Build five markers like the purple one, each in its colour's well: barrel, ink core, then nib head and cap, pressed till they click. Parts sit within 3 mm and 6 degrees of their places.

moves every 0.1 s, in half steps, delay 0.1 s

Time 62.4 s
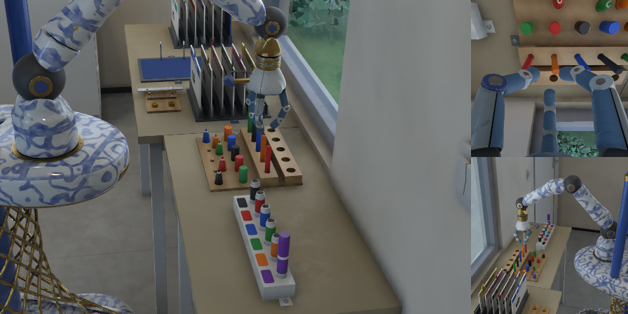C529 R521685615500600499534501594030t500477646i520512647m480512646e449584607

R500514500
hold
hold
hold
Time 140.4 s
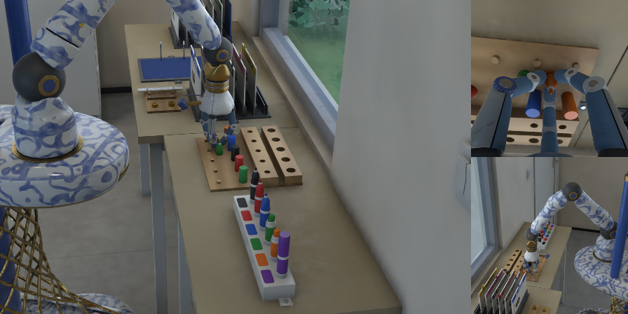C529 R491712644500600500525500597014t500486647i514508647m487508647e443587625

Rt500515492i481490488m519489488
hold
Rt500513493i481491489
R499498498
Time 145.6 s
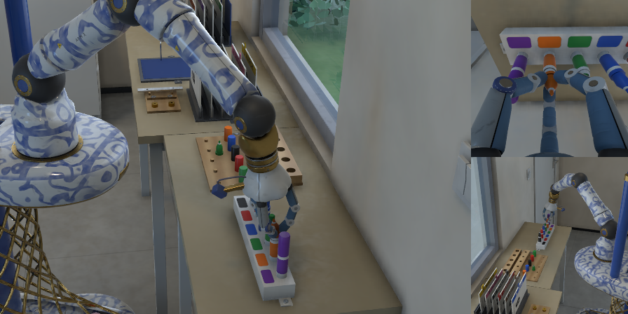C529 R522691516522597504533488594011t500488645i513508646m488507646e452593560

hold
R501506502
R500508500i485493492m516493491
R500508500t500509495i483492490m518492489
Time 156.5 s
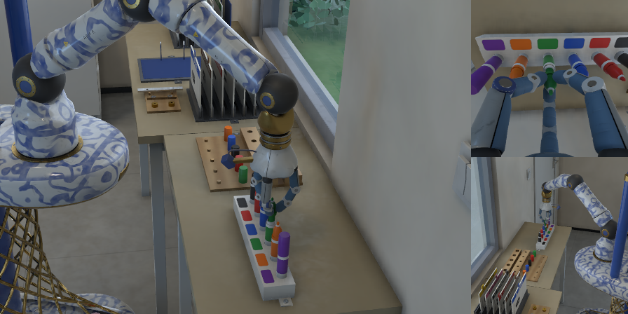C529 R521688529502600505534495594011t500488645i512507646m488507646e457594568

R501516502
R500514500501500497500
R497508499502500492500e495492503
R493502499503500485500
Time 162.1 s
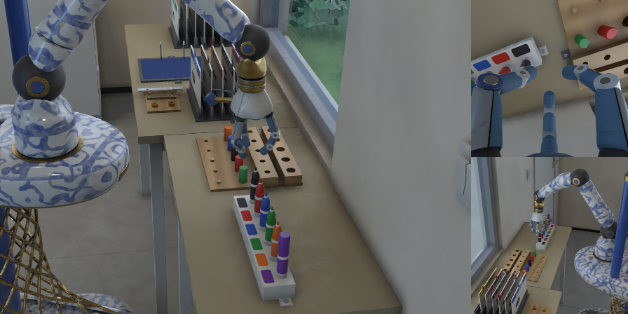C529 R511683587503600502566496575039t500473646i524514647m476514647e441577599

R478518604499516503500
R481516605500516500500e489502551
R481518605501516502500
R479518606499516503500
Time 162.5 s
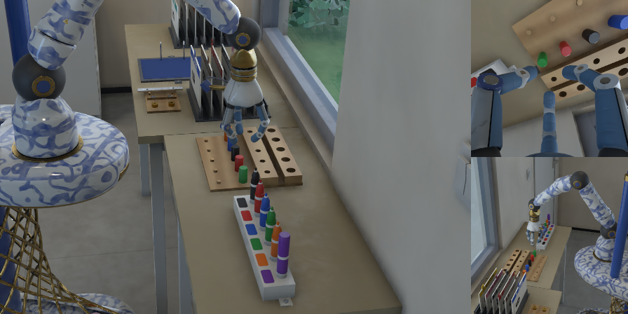C529 R507687608503600502574497568039t500473646i524514647m476514647e439577607

R480518603498516501500
R480516603498518501500
R481516605501518502500
R481518605501516502500
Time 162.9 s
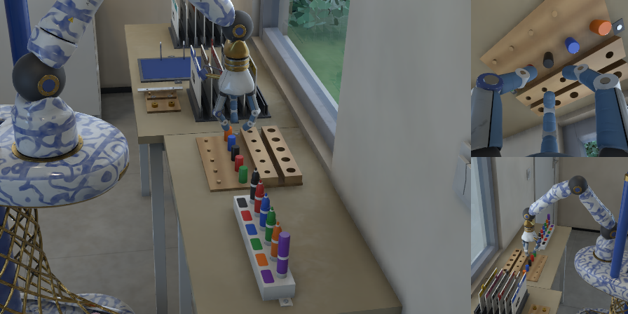C529 R503691634501600500583499556039t500473646i524514647m476514647e438580621

R481520601501516502500
R483530584501516502500
R487538561500514500500e501530545
R494536532500510500500e503526532
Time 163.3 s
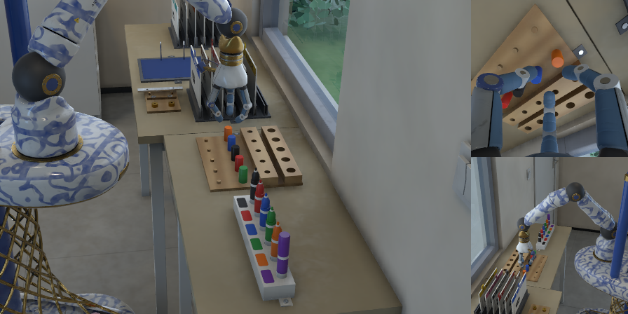C529 R500697652500600500588500547039t500473646i524514647m476514647e437585629

R498528510500508500500
R501514497
R499504498
hold
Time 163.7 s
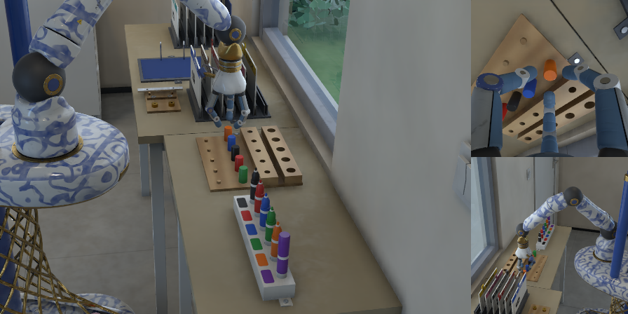C529 R499702654500600499591500542039t500473646i524514647m476514647e438589634

hold
R502516499t500502500i498499500m503499500
R502532499503500501500t500508500i493496500m508496500
R502532499t500511500i490494500m511494500
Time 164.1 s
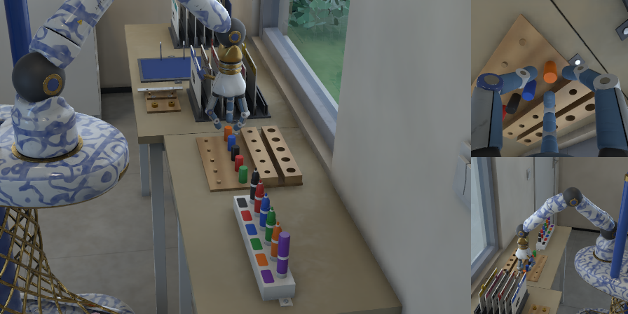C529 R499704654500600500591500543037t500474646i523514647m477513647e439590634

R500526500t500511500i490494500m510494500
R500514500t500502499i496498498m504498498
Rt500506497i491495495m509495495
Rt500511494i485491491m515491491
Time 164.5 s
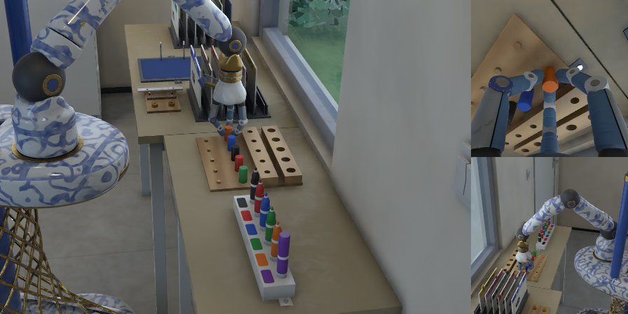C529 R499709654500600501590500543018t500483646i515509646m486508646e442592635

Rt500514494i484491491m516490491
Rt500513494
Ri485491492m515492492
R500498500
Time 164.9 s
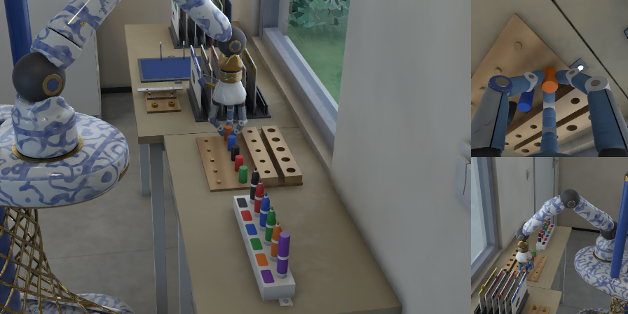C529 R499709654500600501590500543015t500484646i514509645m487507645e442592635

R500484500500498500500t500508496i491492495m510495495
R502468495500494500500
R503450480500490500500
R507436462500486500500m510495495
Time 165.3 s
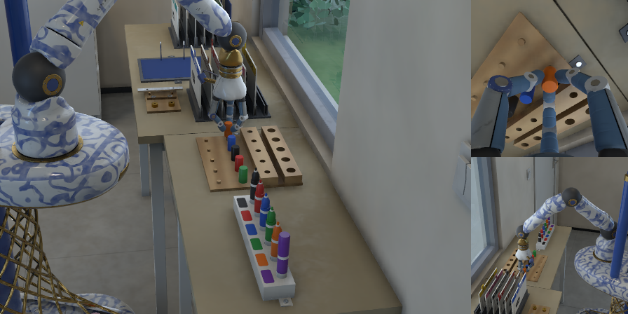C529 R500702652500600501589500546016t500484646i514508646m487507646e440589632

R512434437500486500500
R515442417498486501500t500510496i488492494m512494494
R517454405498486501500t500512495i487491493m513493493
R520464401500486500500t500513494i485490491m515492491
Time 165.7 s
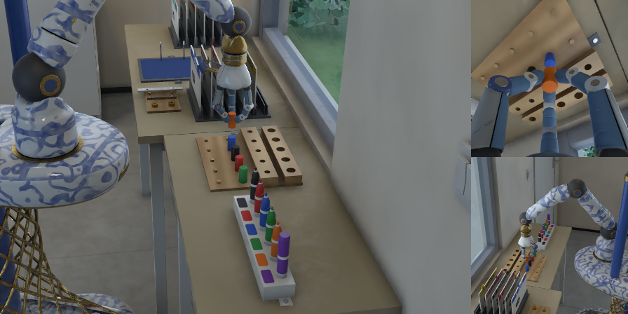C529 R503690635500600500583500556016t500484646i514508646m487507646e437580620

R521470398500484500500e503482458
R520474397498484501500
R518478398498486501500m514492492
R519480395500486500500
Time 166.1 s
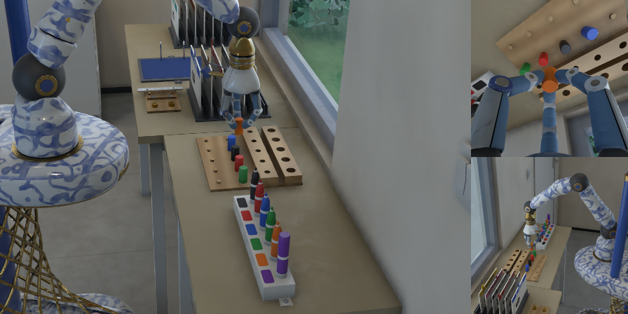C529 R506684615500600500577500564015t500484646i514508646m487507645e438577613

R520480397500486500500
R520480397498486501500
R522480396498486501500
R519480395500486500500
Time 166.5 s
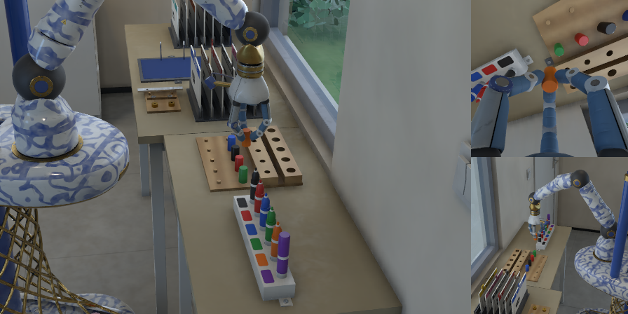C529 R510680592499600500569500572015t500484646i514508646m487507645e440577603

R519480395499486498500
R522478396499486498500e518510466
R522480396500486500500
R520480397500486500500
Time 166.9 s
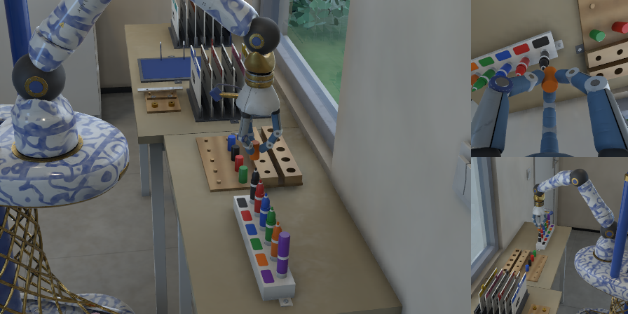C529 R515675565499600500560500580015t500484646i514508646m487507645e445579591

R519480395499484498500
R519480395499484498500t500513493i486489491
R521482394499486498500
R521486394499486498500
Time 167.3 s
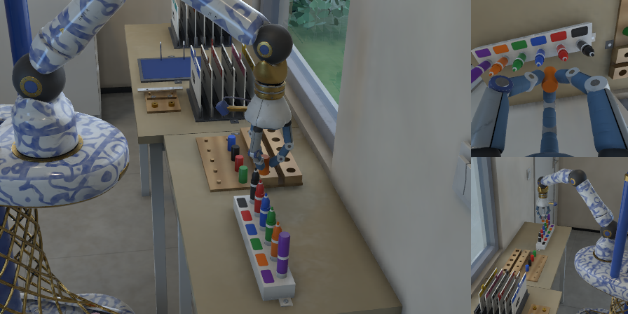C529 R519670542500600500550500587015t500484646i514508646m487507645e451584580

R521496394499486498500
R520506397499486498500
R515524417499488498500
R511540444499488498500
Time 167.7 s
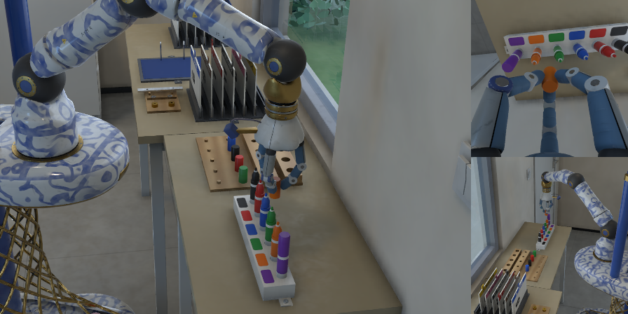C529 R522672520500600500540500592015t500484646i514508646m487507645e457595566

R506540472497490499500
R502530492498492501500
R500514500
hold
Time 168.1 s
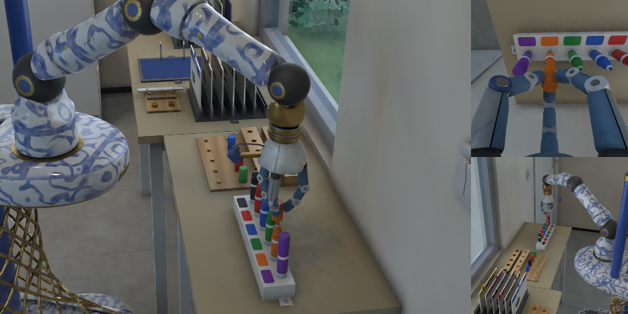C529 R523678516499600500535500594015t500484646i514508646m487507645e459599563

R500500500
hold
R500502500
R503512501499500503500
R505522504498500505500
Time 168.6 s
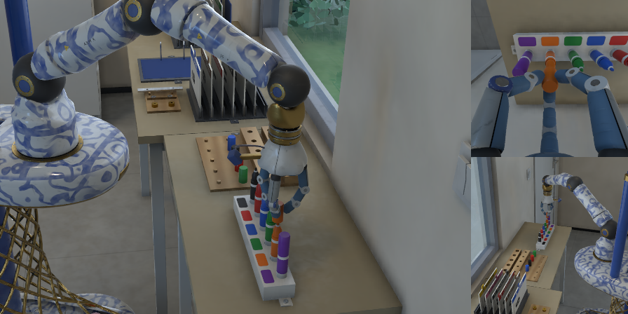C529 R523679516499600499535501594015t500484646i514508646m487507645e459600563

R505524504e515518508
R501524502i486488491m513493493
R500522500
R500520500
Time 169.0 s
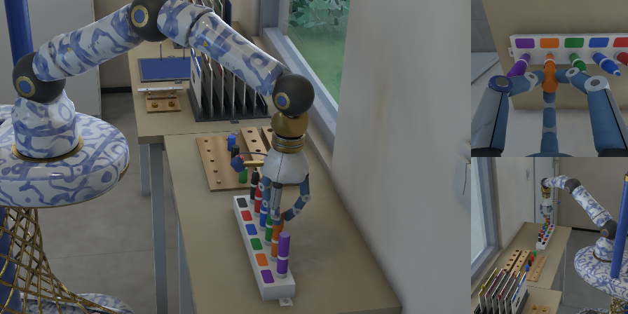C529 R524684517497600499535502594015t500484646i514508646m487507645e461603564

R500512500
R500508500
hold
hold
